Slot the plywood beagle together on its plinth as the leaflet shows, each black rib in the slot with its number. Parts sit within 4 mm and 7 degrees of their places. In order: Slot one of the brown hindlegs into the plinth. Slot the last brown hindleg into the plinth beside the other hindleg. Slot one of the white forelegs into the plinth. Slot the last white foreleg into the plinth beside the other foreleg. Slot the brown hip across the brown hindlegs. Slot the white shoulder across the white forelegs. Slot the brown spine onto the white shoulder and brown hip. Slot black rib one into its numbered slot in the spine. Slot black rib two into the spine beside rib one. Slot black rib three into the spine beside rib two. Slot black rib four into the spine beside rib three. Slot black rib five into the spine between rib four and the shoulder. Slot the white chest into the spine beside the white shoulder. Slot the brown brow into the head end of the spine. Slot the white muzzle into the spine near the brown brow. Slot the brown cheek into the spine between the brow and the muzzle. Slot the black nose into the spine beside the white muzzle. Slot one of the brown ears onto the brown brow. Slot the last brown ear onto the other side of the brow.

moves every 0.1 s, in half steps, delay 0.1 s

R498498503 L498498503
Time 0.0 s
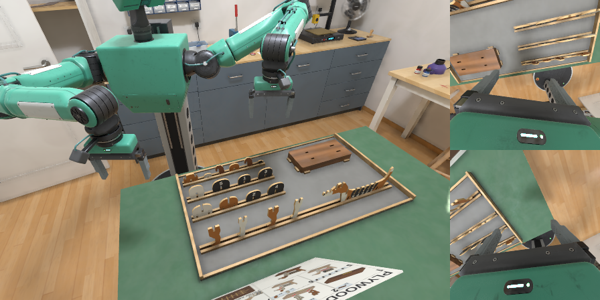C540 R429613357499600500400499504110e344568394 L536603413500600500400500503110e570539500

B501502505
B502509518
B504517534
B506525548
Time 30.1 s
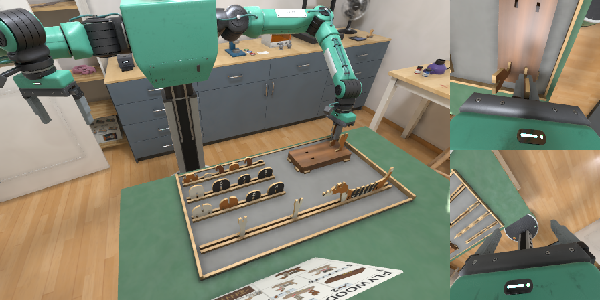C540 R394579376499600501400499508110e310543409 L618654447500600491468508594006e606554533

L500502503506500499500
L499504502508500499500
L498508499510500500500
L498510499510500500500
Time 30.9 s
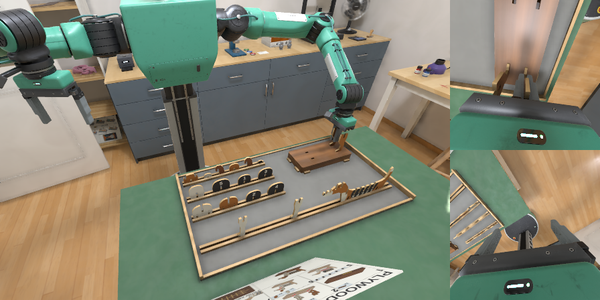C540 R395579376499600501400499508110e310543409 L618657446500600500468500595006e606560529

hold
L499500502
hold
hold
L499498502500500500510
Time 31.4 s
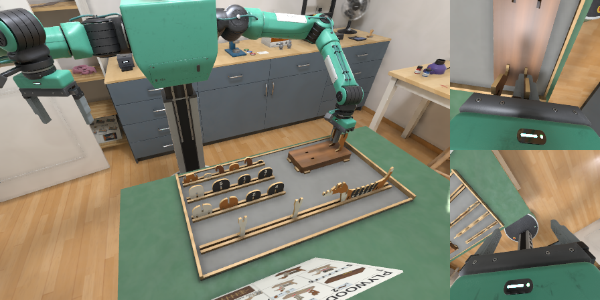C540 R394579376499600501400499508110e310543409 L618658446500600500468500595006e606561528

hold
hold
hold
L499494502
L499480502
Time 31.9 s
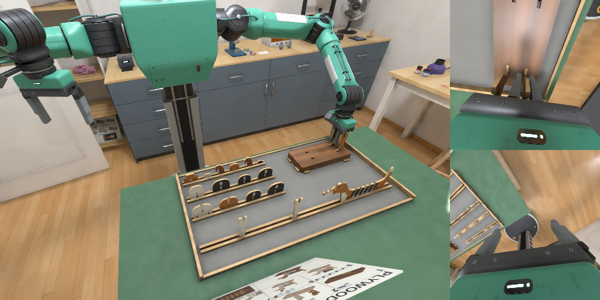C540 R395579376499600501400499508110e310543409 L618658446500600501468500595016e606561528

L497460500
L497438500
L496426502
L498432503
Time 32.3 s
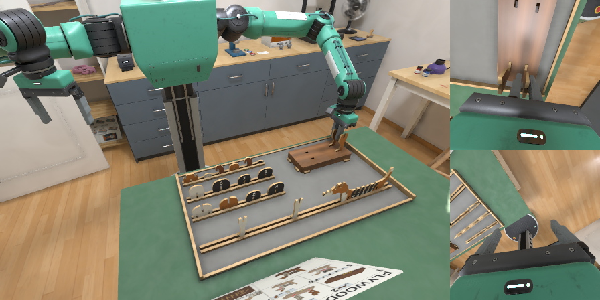C540 R395579376499600501400499508110e310543409 L618650446500600500468500595016e606557530

L494448495
L482466478
L467480458
L451488436
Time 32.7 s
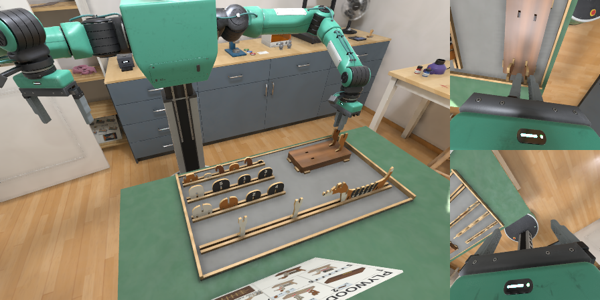C540 R394579376499600501400499508110e310543409 L616639444500600500468500595016e606554531

L438490417e506560431
L432492408e503564416
L429494406
L427498406
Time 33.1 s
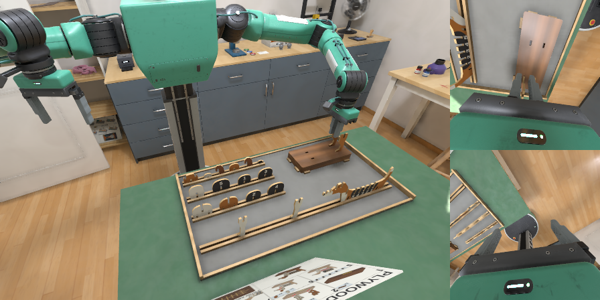C540 R395579376499600501400499508110e310543409 L604637426500600500468500595016e607566518

L428498404
L429500406
L429500406
L428500404
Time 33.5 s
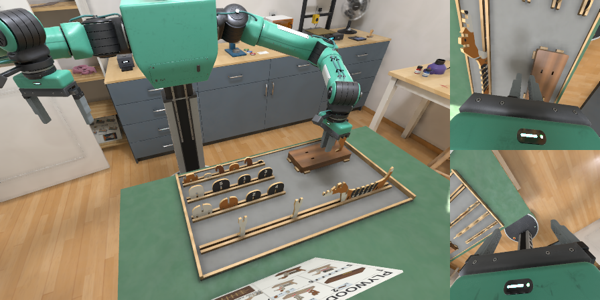C540 R394579376499600501400499508110e310543409 L588637405500600501468499595016e604579497

L428500404
L429500406
L429502406
L429504406
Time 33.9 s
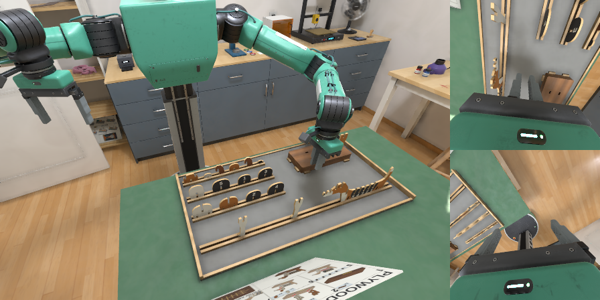C540 R394579376499600501400499508110e310543409 L572637383500600501468499595016e595587473

L434506409
L441510423
L455514441
L475518467
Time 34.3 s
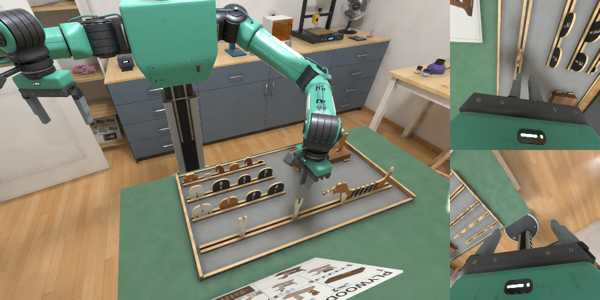C540 R394579376499600501400499508110e310543409 L557639363501600501468499595016e582590453

L490520487
L500516497
L502508501
L500502503
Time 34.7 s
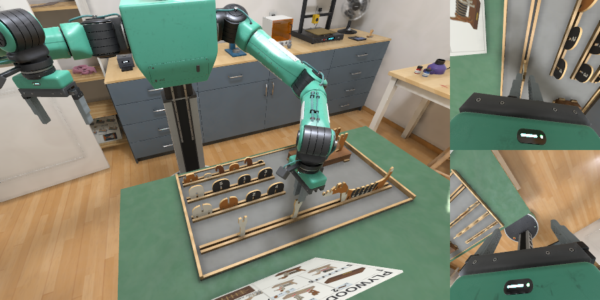C540 R394579376499600501400499508110e310543409 L553643358501600501468500595016e578591448

hold
hold
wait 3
L502500504
hold
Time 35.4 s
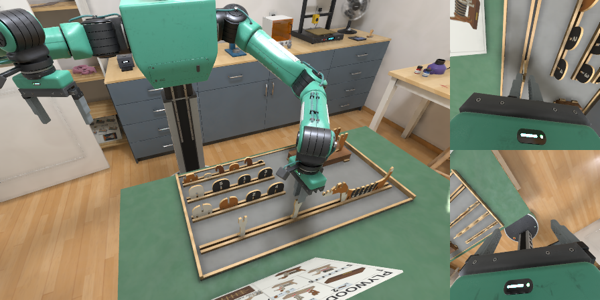C540 R394579376499600501400499508110e310543409 L553644358501600500468500595016e578591448

L503498502
hold
hold
L500506503
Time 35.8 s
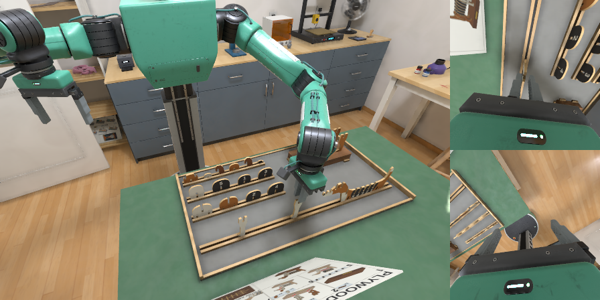C540 R394579376499600501400499508110e310543409 L554644358501600500468500595016e578591449

L500514503
L500526503
L500536503
L502544504e491510498
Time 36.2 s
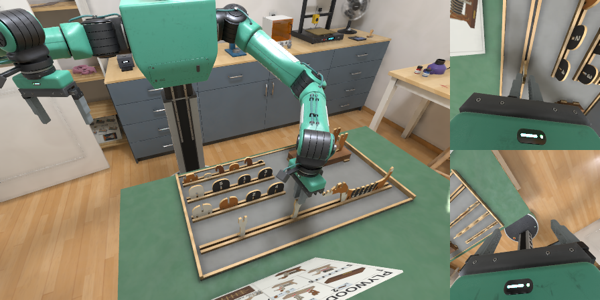C540 R394579376499600501400499508110e310543409 L554647358501600500468500595016e577592449

L503546502
L502544501
L500540503
L500528503
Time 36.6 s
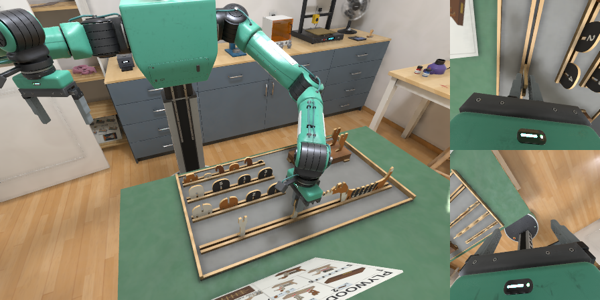C540 R394579376499600501400499508110e310543409 L554658358501600501468500595016e575595449

L500518503
L500508503
hold
L502498501
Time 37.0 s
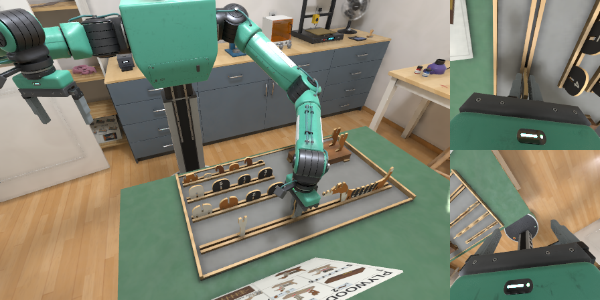C540 R394579376499600501400499508110e310543409 L554662358501600500468500595016e574597449

L502498501500500500484
hold
hold
hold
